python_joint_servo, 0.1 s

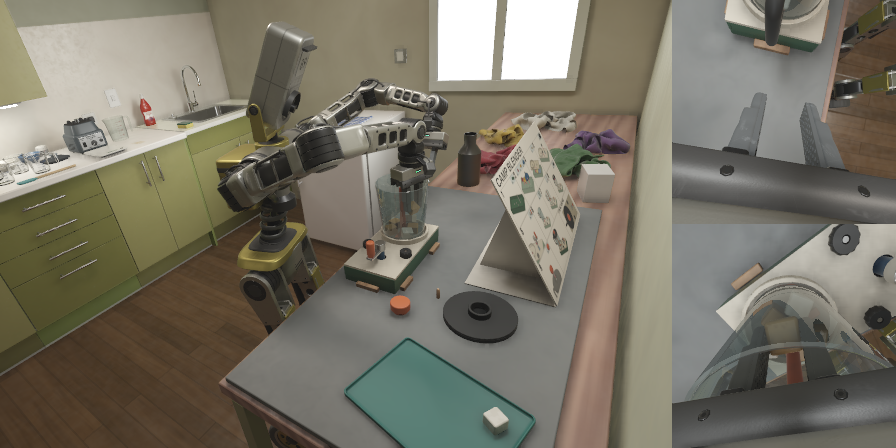R joints 117 15 -110 85 -63 81 100, 460 -34 1110, 0 0 -100, -60 -80 0, 29. L joints 123 47 -123 88 -38 76 101, 459 189 1127, -14 -49 -86, -96 28 0, 33. Torso joints 474. Base. Camera 620 -995 1589, -34 82 -47, 94 32 -12
right.servo_j([2.038, 0.260, -1.916, 1.477, -1.099, 1.418, 1.745])
right.gripper.move(0.029)
left.servo_j([2.139, 0.828, -2.151, 1.533, -0.666, 1.318, 1.763])
left.gripper.move(0.033)
torso.move(0.474)
base.move(0.000, 0.000, 0.000)

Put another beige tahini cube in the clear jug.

right.servo_j([2.028, 0.263, -1.923, 1.487, -1.109, 1.404, 1.750])
right.gripper.move(0.026)
